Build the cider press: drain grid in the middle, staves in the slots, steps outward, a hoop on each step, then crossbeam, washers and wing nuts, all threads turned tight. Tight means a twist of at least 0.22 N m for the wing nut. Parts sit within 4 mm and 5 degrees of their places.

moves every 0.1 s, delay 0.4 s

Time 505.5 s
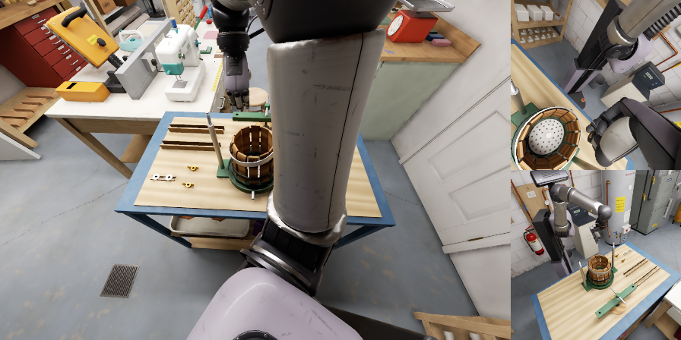C557 R494570344510596525494526404000t517536581i513552607m505537562r491534555e510506288 E444557

Rt500493498
hold
hold
B500500496
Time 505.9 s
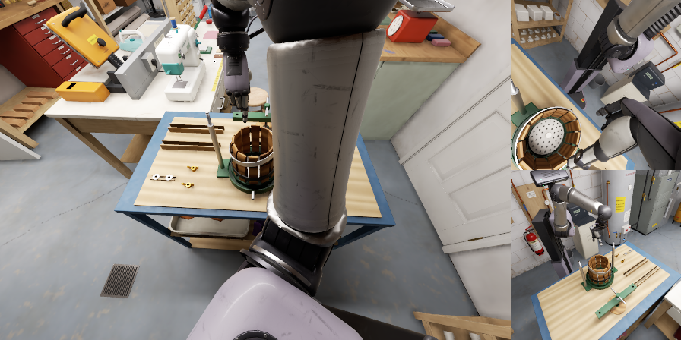C557 R494570344510596525494526404056t513493604i512587605m505537562r491534555e510506288 E444557

B499501484
B498503466
B496505450
R501499497 B496506443
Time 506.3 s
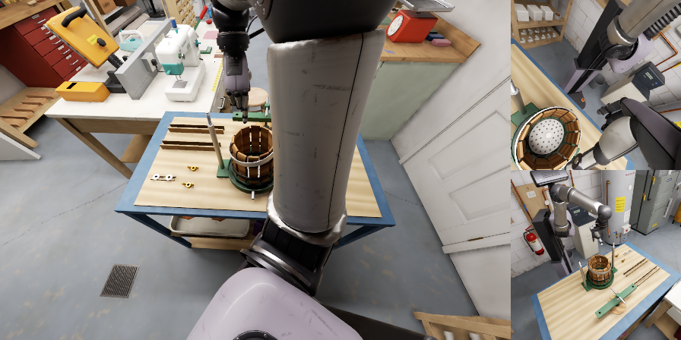C557 R494570344510596525494526404060t513490603i512588604m505537562r491534555e510506288 E444557

B496506447
B497505459
B499502478
B500500486
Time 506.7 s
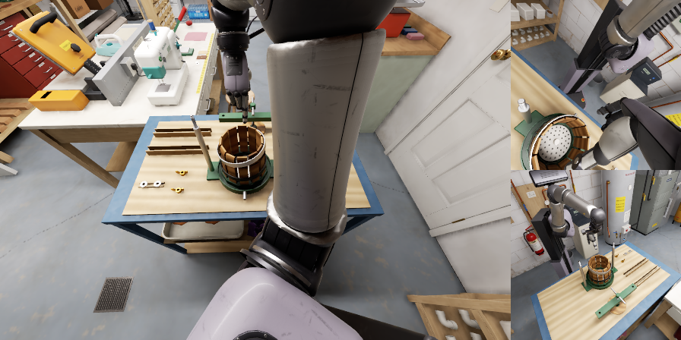C557 R494570344510596525494526404060t513490603i512588604m505537562r491534555e510506287 E444557

B501500477
B501500459
B501499446
B500499444
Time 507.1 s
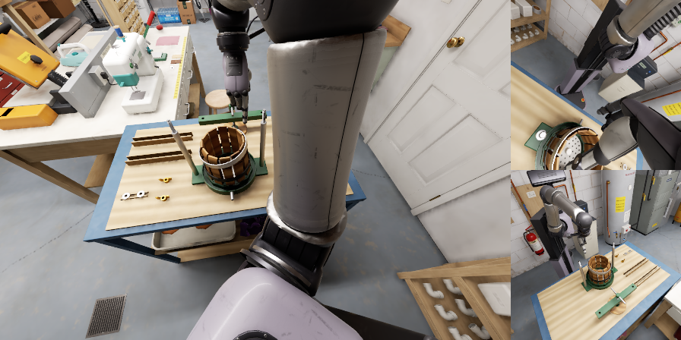C557 R494570344510596525494526404060t513490603i512588604m505537562r491534555e510506288 E444557

B500499452
B500500469
B501500484
B501500483
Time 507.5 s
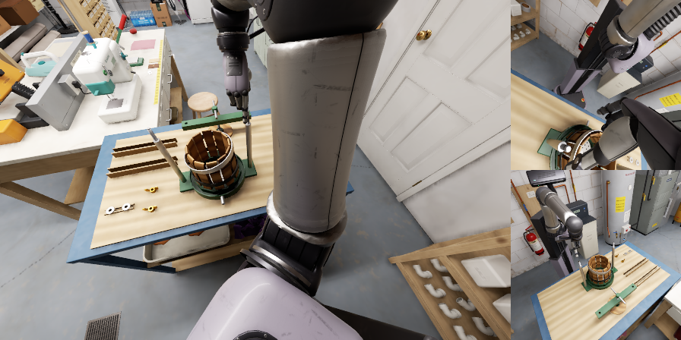C557 R494570344510596525494526404060t513490603i512588604m505537562r491534555e510506288 E444557

B501500468
B500500451
B500500444
B500499446
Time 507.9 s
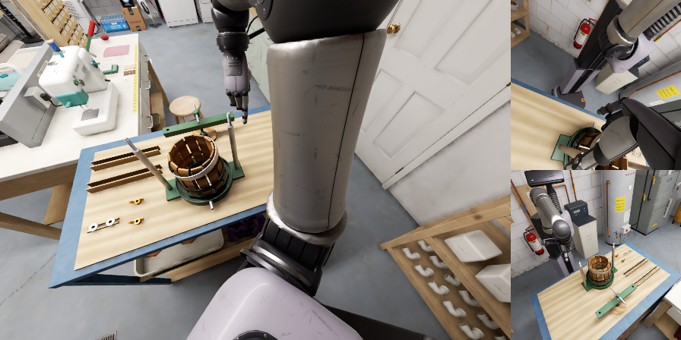C557 R494570344510596525494526404060t513490603i512588604m505537562r491534555e510506288 E444557

B501499458
B501500477
B500500486
B499500478
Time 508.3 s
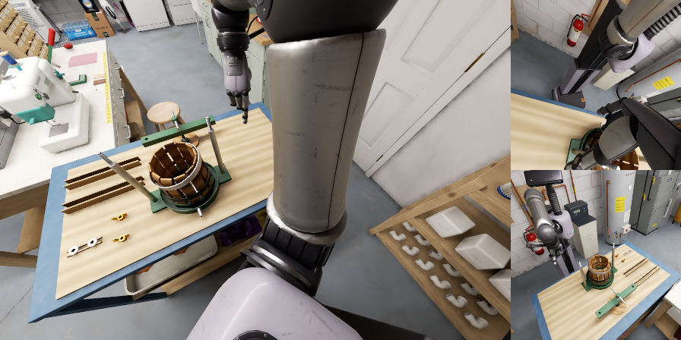C557 R494570344510596525494526404060t513490603i512588604m505537562r491534555e509506288 E444557

B499501460
B499501446
B498501443
B498500450
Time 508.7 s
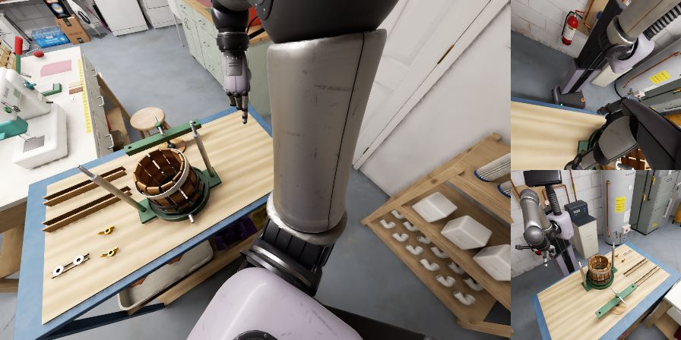C557 R494570344510596525494526404060t513490603i512588604m505537562r491534555e511506287 E444557

B499500466
hold
hold
hold
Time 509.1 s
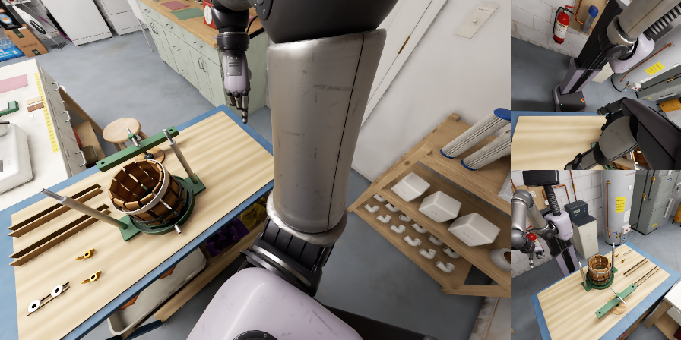C557 R494570344510596525494526404060t513490603i512588604m505537562r491534555e510506287 E444557

hold
hold
hold
hold
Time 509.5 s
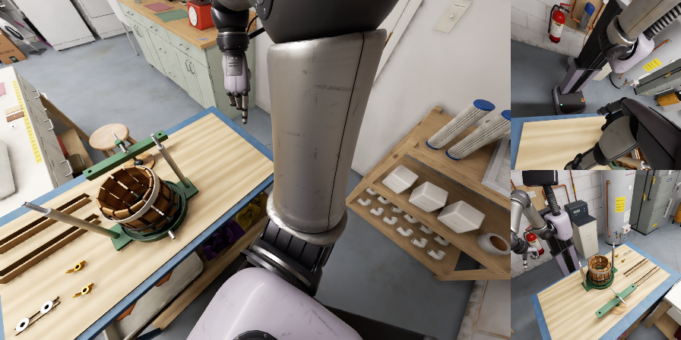C557 R494570344510596525494526404060t513490603i512588604m505537562r491534555e510506287 E444557

hold
E503500
E522500
E553499
E589498
E617498
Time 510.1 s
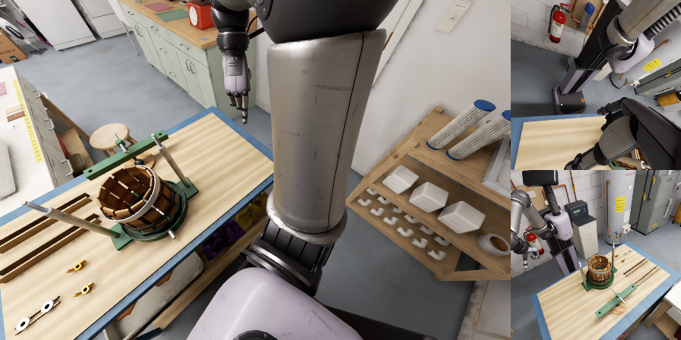C557 R494570344510596525494526404060t513490603i512588604m505537562r491534555e510506288 E444557

E630497
E625498
E604498
E569499
